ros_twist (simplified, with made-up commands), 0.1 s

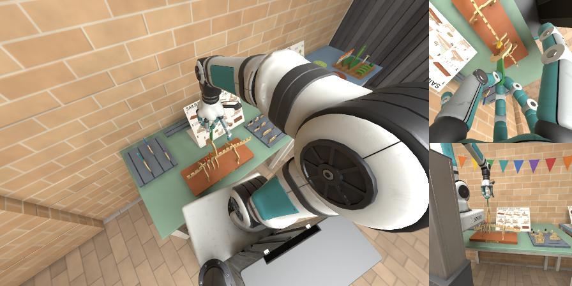R 394 -4 411, 0 1 -100, -19 98 1, 3, tips 0 -8 146, 89 -29 145, 6 8 147, -6 8 147, -100 -32 140. Base. Camera 5 157 913, 51 -23 -83, -41 -91 0

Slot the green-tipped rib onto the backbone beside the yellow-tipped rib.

twist: {linear: {x: 0.012, y: -0.121, z: -0.200}, angular: {x: 0.00, y: 0.00, z: 0.00}}
gripper: {position: 0.000}
thumb: {thumb_x: 0.000, thumb_y: 0.000, thumb_z: 0.000}
index: {index_x: 0.000, index_y: 0.000, index_z: 0.000}
middle: {middle_x: 0.000, middle_y: 0.000, middle_z: 0.000}
ring: {ring_x: 0.000, ring_y: 0.000, ring_z: 0.000}
little: {little_x: 0.000, little_y: 0.000, little_z: 0.000}
cmd_vel: {linear: {x: 0.000, y: 0.000}, angular: {z: 0.00}}
